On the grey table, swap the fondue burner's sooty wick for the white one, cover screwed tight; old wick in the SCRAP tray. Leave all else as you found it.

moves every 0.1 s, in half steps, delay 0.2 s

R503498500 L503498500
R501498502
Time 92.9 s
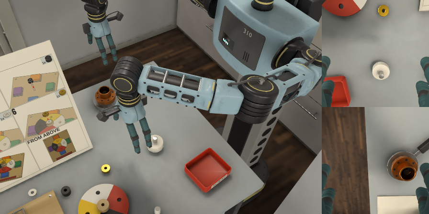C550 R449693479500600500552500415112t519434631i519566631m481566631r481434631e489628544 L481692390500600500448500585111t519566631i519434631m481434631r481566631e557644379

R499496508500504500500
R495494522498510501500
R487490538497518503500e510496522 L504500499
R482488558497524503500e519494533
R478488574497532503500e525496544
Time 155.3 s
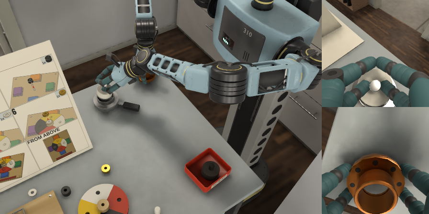C550 R487732488500600500448500415060t519463631i519538631m481539631r481463631e489660563 L450711455424562517521500598000t519507630i519494630m481486631r481514631e545650397

L509508498
L509508498500500500500
L509506498
L506506498
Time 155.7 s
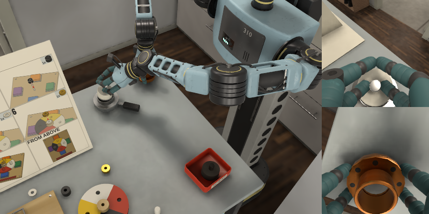C550 R487732488500600500448500415060t519463631i519538631m481539631r481463631e489660563 L450712455423561516520500598000t519507630i519494630m481486631r481514631e545651396

L503506497499500496500
L500506500499500493500
L497506500498500488500
L494506502496500485500
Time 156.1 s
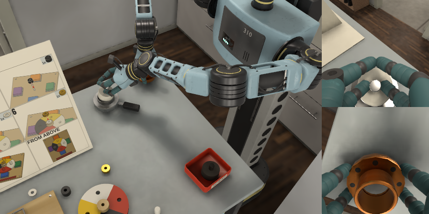C550 R487732488500600500448500415060t519463631i519538631m481539631r481463631e489660563 L451714455424563516520500598000t519507630i519494630m481486631r481514631e544651397

L494504502496500485500
hold
hold
hold
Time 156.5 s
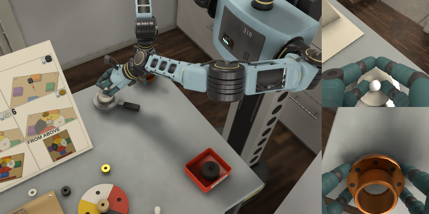C550 R487732488500600500448500415060t519463631i519538631m481539631r481463631e489660563 L450715455429569515520500598000t519507630i519494630m481486631r481514631e543650400

hold
hold
L500506500499500496500
L496512501498500488500e492506522
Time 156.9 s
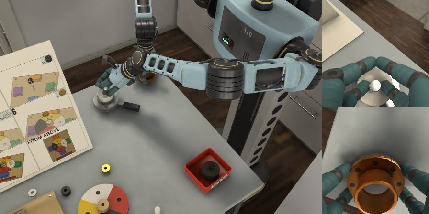C550 R487732488500600500448500415060t519463631i519538631m481539631r481463631e489660563 L449715455430570515520500598000t519507630i519494630m481486631r481514631e543650400

L493518501497500484500e490510529
L494520502497500484500
L497522503
L500522500
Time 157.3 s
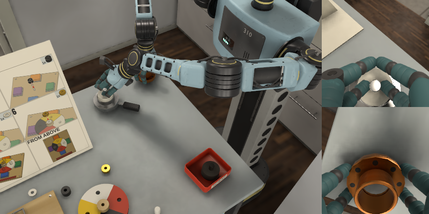C550 R487732488500600500448500415060t519463631i519538631m481539631r481463631e489660563 L448718455435575514520500598000t519507630i519494630m481486631r481514631e542651404

L503516500
hold
hold
hold
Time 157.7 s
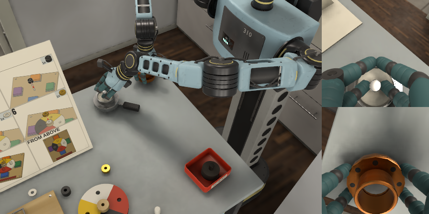C550 R487732488500600500448500415060t519463631i519538631m481539631r481463631e489660563 L448721455437576513520500598000t519507630i519494630m481486631r481514631e541653405

hold
Lt500504500i500497500m500501499r500499499
Lt500513501i500486501m500493500r500507500
Lt500519501i500479501m500488500r500513500
Lm500488500r500513500
Lt500509500
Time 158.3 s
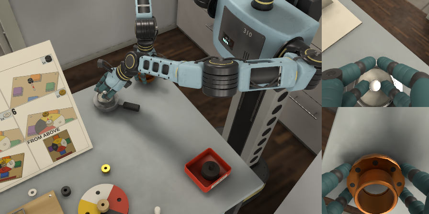C550 R487732488500600500448500415060t519463631i519538631m481539631r481463631e489660563 L448722456437576513520500598011t519515631i519487631m481483631r481517631e541653405

Lr500504500
hold
hold
hold
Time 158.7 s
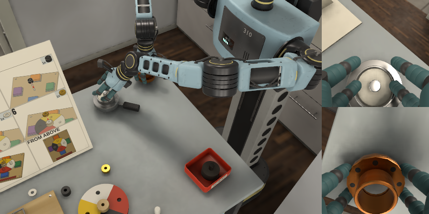C550 R487732488500600500448500415060t519463631i519538631m481539631r481463631e489660563 L448722456437576513520500598038t519528631i519473631m481472631r481528631e541653405

L503494497
L503480497
L504464499
L507450499504496499500
L512444498509490498500
L515452496519478495500
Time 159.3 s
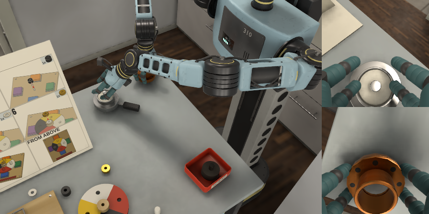C550 R487732488500600500448500415060t519463631i519538631m481539631r481463631e489660563 L448717455437576514520499598038t519528631i519473631m481472631r481528631e542651404

Rm500454481 L521464494531466493500
L528478493541452490500
L534484491550440488500
L542490489561426484500
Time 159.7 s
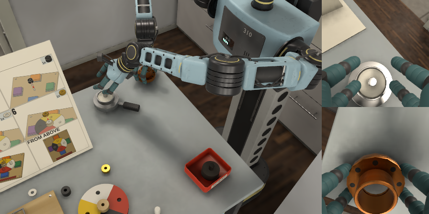C550 R487732488500600500448500415060t519463631i519538631m481538631r481463631e489660563 L451711455437576514503484599038t519528631i519473631m481472631r481528631e544648401

L552492484570416482500
L560496482576408480500e524496450
L565500481581404479500e526500449
L569502480582400478500
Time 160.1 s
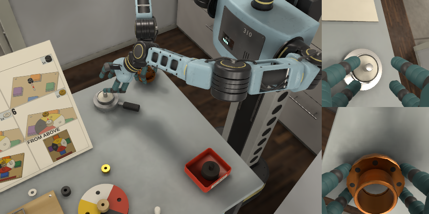C550 R487732488500600500448500415060t519463631i519538631m481538631r481463631e489660563 L458709453437577514459452577038t519528631i519473631m481472631r481528631e547646394

L571506479582400478500
L571508479581400476500
L571510479581400476500
L567512482581400476500
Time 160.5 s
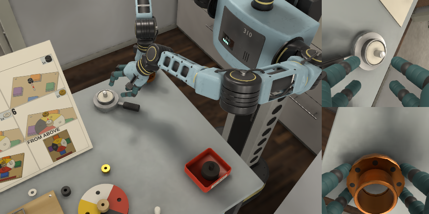C550 R487732488500600500448500415060t519463631i519538631m481538631r481463631e489660563 L470710449439577515422437506039t519528631i519473631m481472631r481528631e552648385

L565514481581400476500e532550451
L556514483576404477500e527548463
Re497500497 L547516485572410478500e526548469
L538516490562422481500
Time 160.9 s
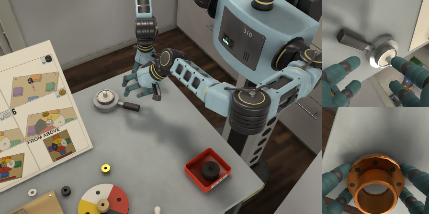C550 R487732488500600500448500415060t519463631i519538631m481538631r481463631e489660563 L479712446439578516428456446039t519528631i519473631m481472631r481528631e557656376

L528516493552434484500
L521514494541446487500
L515516496534456488500
L507520497527464492500
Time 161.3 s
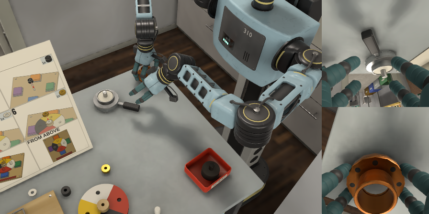C550 R487732488500600500448500415060t519463631i519538631m481538631r481463631e489660563 L484715445440578517455485412039t519528631i519473631m481472631r481528631e560663373

L503524500521474494500
L500520500513484497500
hold
hold
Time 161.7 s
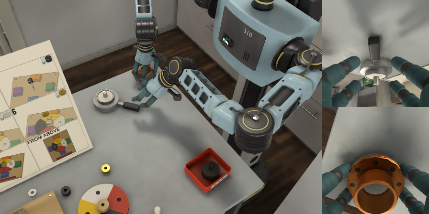C550 R487732488500600500448500415060t519463631i519538631m481538631r481463631e489660563 L485719445441579517471499404039t519528631i519473631m481472631r481528631e561668373

hold
L503498500500500500500
hold
R502490499 L501500502
R502474499 L498506501
R497456493 L494514502
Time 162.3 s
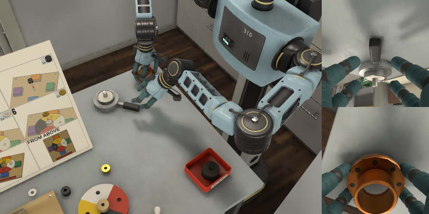C550 R487732488500600500448500415060t519463631i519538631m481538631r481463631e489660563 L484719445441579517472500404039t519528631i519473631m481472631r481528631e561669373

R483440483 L488522504
R461434462500502500500e480470465 L484528505e487510516
R437436440500504500500 L482532507e487512516
R416442421500506500500 L483532504500498500500e487512516
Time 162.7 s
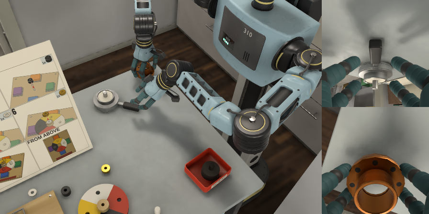C550 R485723486500600500447500415060t519462631i519538631m481538631r481462631e488658561 L482722446441579517472500404039t519528631i519473631m481472631r481528631e559670374

R405450410501506502500 L487526503
R397458403500506503500 L490520503
R395468402498506501500 L494516502
R401482405498508501500 L497514503
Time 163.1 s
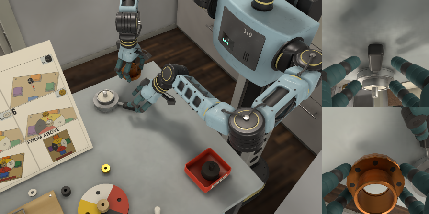C550 R469715472501600501445501417060t519462631i519538631m481538631r481462631e481653547 L479727447441579517473500404039t519528631i519473631m481472631r481528631e557672377

R412498416 L497512503
R432516434498506504500 L497512503
R455534457e492514442 L495512504
R476546476e496512467 L495512504
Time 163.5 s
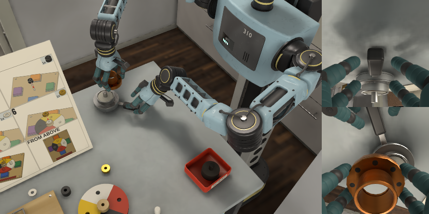C550 R454714458501600501442501419060t519462631i519538631m481538631r481463631e478653530 L478729447441579517473500404039t519528631i519473631m481472631r481528631e557674378

R490548490 L494512502
R497540500
R501524502 L500506500
hold
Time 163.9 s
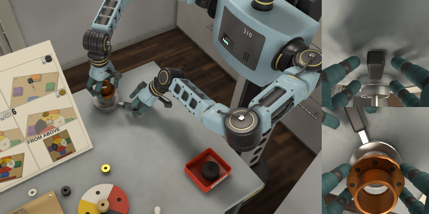C550 R450722455500600500441500419060t519462631i519538631m481538631r481462631e477655526 L477732447441579517473500404039t519528631i519473631m481472631r481528631e556675379

R503502500500500500500 L503500500
Li500499500
hold
Ri501455483m501455482r501544483 Lt500495500i500505500m500505500r500495500
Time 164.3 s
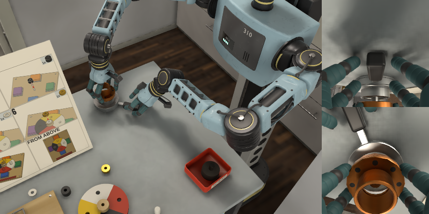C550 R450723455500600500441500419060t519462631i519538631m481538631r481462631e477655526 L477732447441579517473500404038t519528631i519473631m481472631r481528631e556675379

R503504500i501456484m501456483r501543484
R502508499 Lt500495500r500495500
R502512499t499528495i501457485m501457484r501542485 Lt500494500i500506500m500505500r500495500
R502512499 Lt500494500i500506500m500505500r500495500
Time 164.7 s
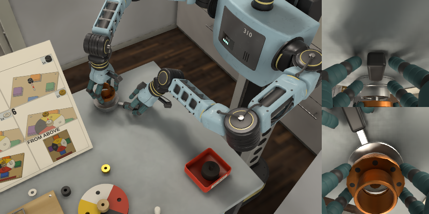C550 R450724455500600500441500419060t519463631i519538631m481538631r481462631e477656526 L477732448441579517473500404031t519523631i519476631m481476631r481523631e556675379

R501512502 Lt500494500i500506500r500495500
R501510502500506500500i501458485m501458484r501541485 Lt500494500i500506500m500505500r500495500
R501506502500526500500 Lt500494500i500506500m500505500r500495500
R502502499500554500500t500527494i501458485m501458485r501541486 Lt500500499i500501499r500495500
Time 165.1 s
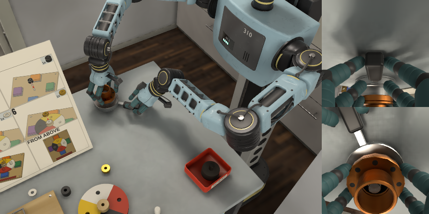C550 R450726455500600500440500420060t519462631i519538631m481538631r481462631e477657525 L477732448441579517473500404021t519517632i519480632m481481631r481518631e556675379

R502502499500588500500i501458485m501458485 Lm500505500r500495500
R502502499500614500500i501459485m501458485 Lm500504500r500495500
R503502500501630502500i501459485m501458485 Lm500504500r500495500
R503502500501636502500 Li500501500m500505500r500495500
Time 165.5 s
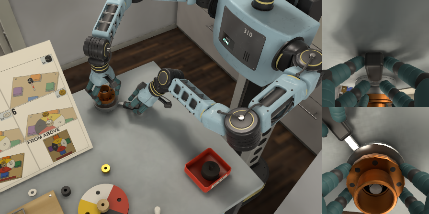C550 R450726455500600500409500459060t519462631i519538631m481538631r481462631e477657525 L477732447441579517473500404022t519517631i519479631m481487631r481512631e556675379

R503502500501638502500e501492494 Lt500501500r500495500
R503502500500638500500 Lm500505500r500495500
R502502499500640500500 Lm500505500r500496500
R502502499500640500500 Lm500503500r500499500
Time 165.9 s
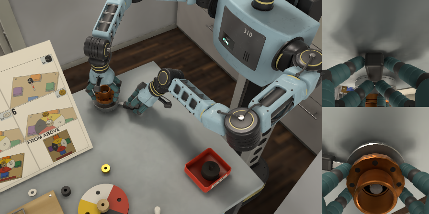C550 R450726455500600500403500526060t519462631i519538631m481538631r481462631e477656525 L477732447441579517473500404022t519518631i519479631m481491631r481507631e556675379

R502500499501638502500 Lt500490497i500516495m500514493r500486493
R503500500501638502500 Lt500480492i500530486m500526483r500473482
R503500500500638500500e499494493 Lt500478490i500533483m500530479r500469478
R503500500500638500500 Lt500485493i500524489m500522486r500477485
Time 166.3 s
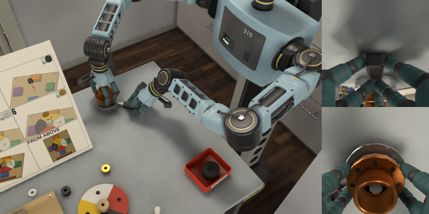C550 R450726455500600500459500591060t519462631i519538631m481538631r481462631e477656525 L477732447441579517473500404017t519516630i519483631m481495630r481505631e556675379

R503500500500638500500 Lt500490496i500517493m500515492r500484491
R503500500500638500500
R503500500500638500500
R503500500500638500500e500494490
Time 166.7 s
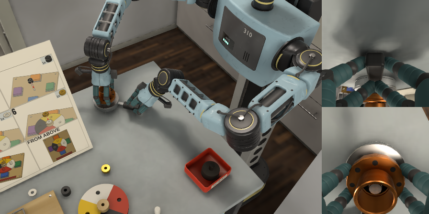C550 R450726455500600500527500596060t519462631i519538631m481538631r481462631e477654525 L477732447441579517473500404017t519516630i519483631m481494630r481505631e556675379

R503500500500638500500
R502500499500638500500
R502500499500638500500
R503500500500638500500e501492492
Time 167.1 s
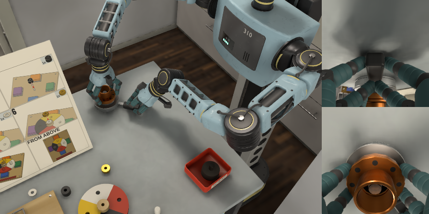C550 R450726455499600500587501549060t519462631i519538631m481538631r481462631e477653525 L477732447441579517473500404017t519516630i519483631m481494630r481505631e556675379

R503500500499638498500
R503500500499638498500
R503500500499638498500
R503500500500638500500
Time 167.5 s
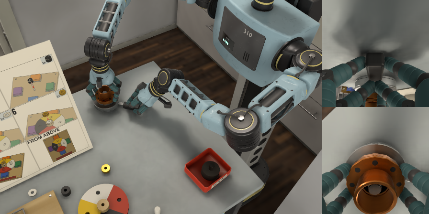C550 R450727455500600500596500473060t519462631i519538631m481538631r481462631e477652524 L477732447441579517473500404017t519516630i519483631m481494630r481505631e556675379

R503500500500638500500e501492492
R503500500500636500500
R503500500500622500500
R503498500498600501500
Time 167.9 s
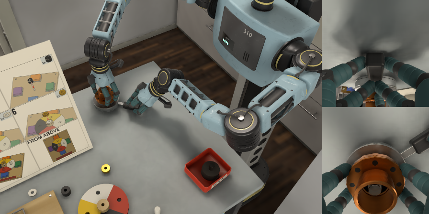C550 R450727455500600501549501413060t519462631i519538631m481538631r481462631e478651523 L477732447441579517473500404017t519516630i519483631m481494630r481505631e556675379

R503498500498564501500
hold
hold
hold
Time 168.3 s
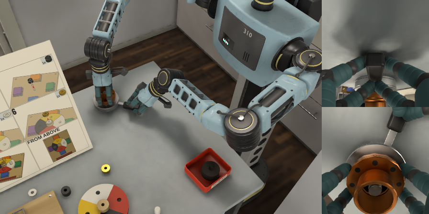C550 R450727455500600500506500400060t519462631i519538631m481538631r481462631e478650523 L477732447441579517473500404017t519516630i519483631m481494630r481505631e556675379

Rt499527494i501459486m501458485r501541486
hold
Rt500514498i501478496m501478496r501522496
Rt501500500i500500499m500499500r500499500
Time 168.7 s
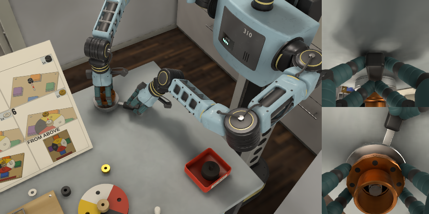C550 R450727455500600500505500400060t519462631i519538631m481538631r481462631e478650523 L477732447441579517473500404017t519516630i519483631m481494630r481505631e556675379

R503498500500502500500t500498500i500502500m500502500r500498500
Rt500496500i500504500m500504500r500496500
Rt500493500i500506500m500506500r500494500
Rt499493500i500507500m500506500r500493500
Rt499496500i500504500m500504500r500496500
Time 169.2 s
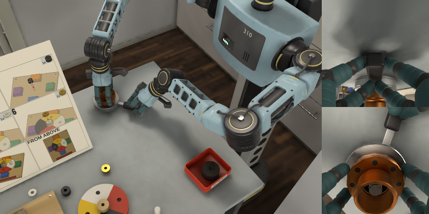C550 R450727455500600500504500400069t519458631i519542631m481543631r481458631e478650523 L477732447441579517473500404017t519516630i519483631m481494630r481505631e556675379

Rt499499500i500501500m500501500
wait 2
R502498499500484500500
R502498499500460500500
R503498500500428500500
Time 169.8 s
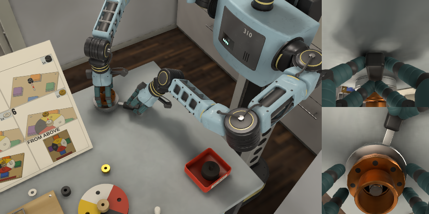C550 R450727455500600500506500400076t518454631i519546631m481546631r481454631e478650523 L477732447441579517473500404017t519516630i519483631m481494630r481505631e556675379

R501500502500398500500e500504500
R501498502500376500500
R503498500500366500500
R503498500500362500500
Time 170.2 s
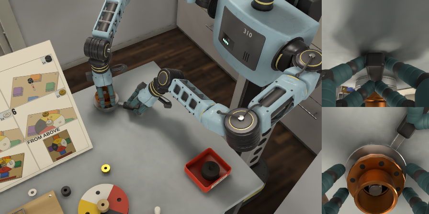C550 R450727455500600500545500411076t518454631i519546631m481546631r481454631e478651523 L477732447441579517473500404017t519516630i519483631m481494630r481505631e556675379

R503498500500360500500
R503500500500360500500
R503498500498360501500
R503498500498362501500e499504498
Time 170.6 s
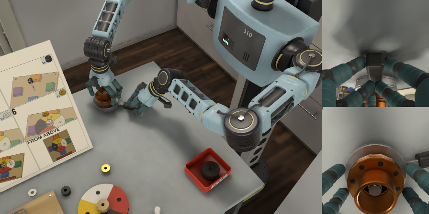C550 R450727455500600500595500469076t518454631i519546631m481546631r481454631e477652524 L477732447441579517473500404017t519516630i519483631m481494630r481505631e556675379

R503498500500362500500
R503498500501362502500
R503498500501360502500
R503498500498360501500
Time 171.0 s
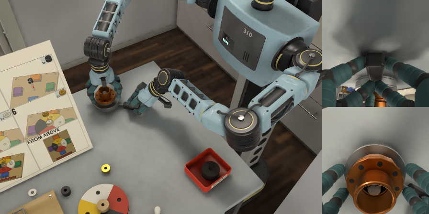C550 R450726455500600500589500546076t518454631i519546631m481546631r481454631e477653524 L477732447441579517473500404017t519516630i519483631m481494630r481505631e556675379

R503498500500360500500
R503498500500360500500
R503500500500360500500e500502497
R502498499498360501500
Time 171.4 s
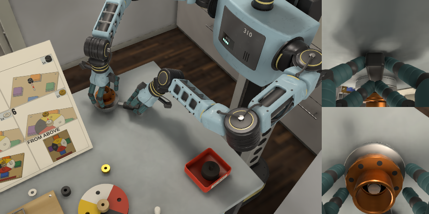C550 R450726455500600500519500598076t518454631i519546631m481546631r481454631e477655525 L477732447441579517473500404017t519516630i519483631m481494630r481505631e556675379

R502498499498362501500
R503498500500362500500
R501498502501362502500
R501498502501360502500
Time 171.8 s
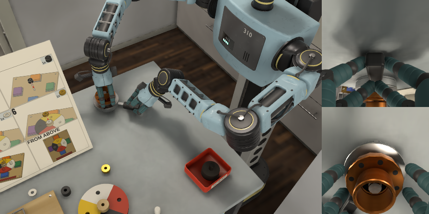C550 R450726455500600500451500587076t518454631i519546631m481546631r481454631e477655525 L477732447441579517473500404017t519516630i519483631m481494630r481505631e556675379

R503498500500360500500
R503498500500360500500
R503498500500360500500e499504496
R503498500500362500500
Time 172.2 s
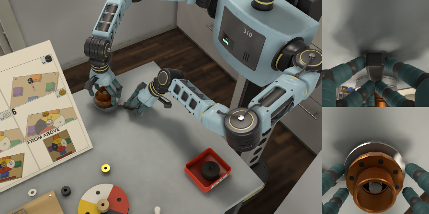C550 R450726455500600500404500526076t518454631i519546631m481546631r481454631e477657525 L477732447441579517473500404017t519516630i519483631m481494630r481505631e556675379

R503498500500362500500
R503498500500370500500
R503500500500386500500
R503500500500416500500
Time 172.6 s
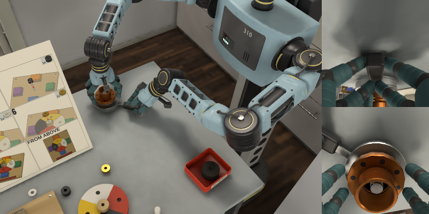C550 R450726455500600500418500442076t518454631i519546631m481546631r481454631e477657526 L477732447441579517473500404017t519516630i519483631m481494630r481505631e556675379

R502500499500452500500
R502498499
hold
hold
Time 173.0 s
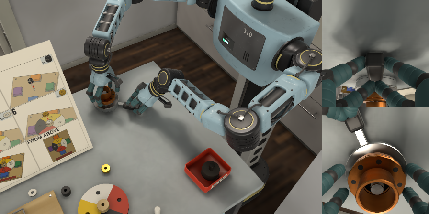C550 R450726455500600500444500417076t518454631i519546631m481546631r481454631e477658526 L477732447441579517473500404017t519516630i519483631m481494630r481505631e556675379

hold
Rt500505500i500494500m500494500r500505500
R502500499
Ri500494500m500494500r500505500
Rt500505500i500494500m500495500r500505500
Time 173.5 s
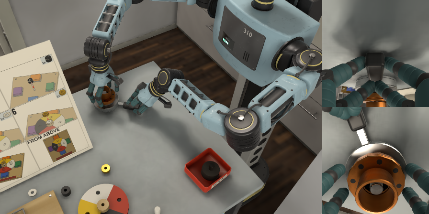C550 R450726455500600500445500416072t518456631i519544631m481544631r481456631e477658526 L477732447441579517473500404017t519516630i519483631m481494630r481505631e556675379

Rt500505500i500494500m500495500r500505500
Rt500499500i500499500m500500501r500505500
Rt500505500i500492500m500492500r500507500
R503498500500504500500t500518497i500473495m500473495r500525495
R503498500500526500500t500529493i500457487m500457486r500541487e499496493
